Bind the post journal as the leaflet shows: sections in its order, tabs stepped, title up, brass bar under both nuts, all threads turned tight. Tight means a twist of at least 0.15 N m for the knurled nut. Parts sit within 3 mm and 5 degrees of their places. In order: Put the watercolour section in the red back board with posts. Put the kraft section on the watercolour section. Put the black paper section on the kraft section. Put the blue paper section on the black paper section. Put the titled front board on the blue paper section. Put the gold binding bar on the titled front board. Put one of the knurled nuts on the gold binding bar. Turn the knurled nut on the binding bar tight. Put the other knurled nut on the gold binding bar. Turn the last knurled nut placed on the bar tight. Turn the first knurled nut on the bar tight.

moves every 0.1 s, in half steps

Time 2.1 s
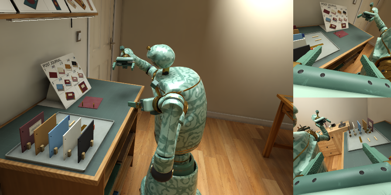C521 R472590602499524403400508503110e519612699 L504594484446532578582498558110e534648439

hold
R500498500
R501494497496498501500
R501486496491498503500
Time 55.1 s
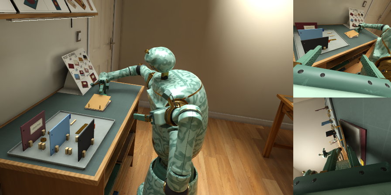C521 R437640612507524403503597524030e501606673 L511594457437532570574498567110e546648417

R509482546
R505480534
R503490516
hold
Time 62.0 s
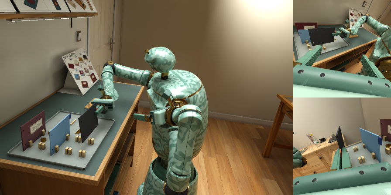C521 R452620498482506402403517519003e449595617 L511593457437532570574498567110e546648417

R497488604497508465500
R495492605496508463500
R491496606498508463500
R489498605499508465500
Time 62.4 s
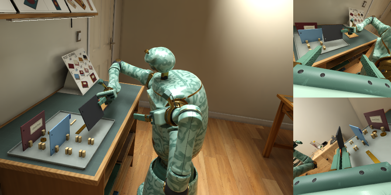C521 R450618521477510403413542525003e460595641 L511593457437532570574498567110e546648417

R489500605499506465500
R489502605498506463500
R490504607498506463500
R490506607498504463500
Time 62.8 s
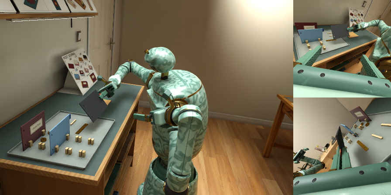C521 R448619544476515404429564528003e480598662 L511594457437532570574498567110e546648417

R492506608496502463500
R493508606496504463500
R491510606498504463500e597552537
R492514608498502463500e587546526
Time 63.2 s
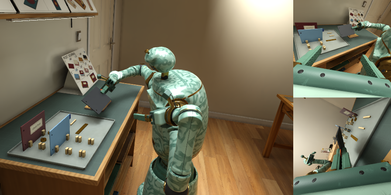C521 R446621567479519404450582527003e502606674 L511593457437532570574498567110e546648417

R492516608498502463500e573530517
R490516607498502463500e558520510
R483518605498502463500e539518504
R480518604496500463500
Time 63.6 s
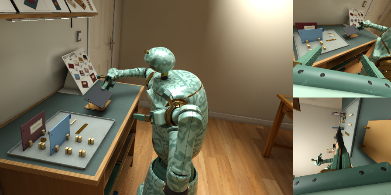C521 R442624590483523404474593526003e515612676 L511593457436532570574498567110e546648416

R478522598497500465500
R474526587497500465500
R474532568497500467500
R481536549497500472500
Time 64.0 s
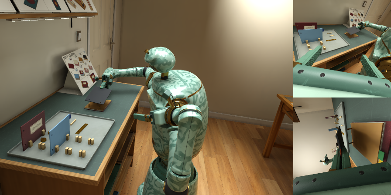C521 R438630606488524404495597524003e514610676 L511593457436532570574498567110e546648416

R490524527499500484500
hold
hold
hold
hold
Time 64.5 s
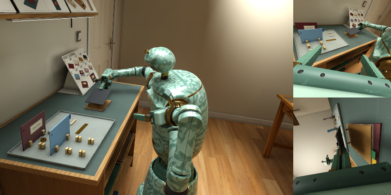C521 R436633609490524403502597524003e512609676 L511593457437532570574498567110e546648416

R500504500
R500510500
R502512499499502498500
R503510501
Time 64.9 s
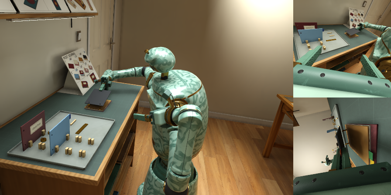C521 R436635609490524403503597524003e512609676 L511594457437532570574498567110e546648416

R503508501
R500510500
R499508496
R500508494
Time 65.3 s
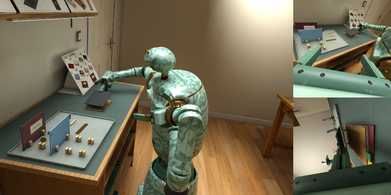C521 R436637608490523403503597523003e511609676 L511593457436532570574498567110e546648416

R500506494
R500500494
R499502498
R501506502
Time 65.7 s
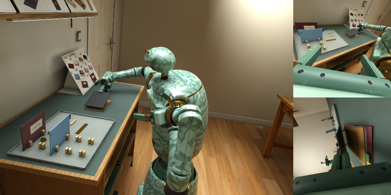C521 R436638608490524403503597524003e511609676 L511594457437532570574498567110e546648416

R501510504
R501510504
R501512502
R501512502
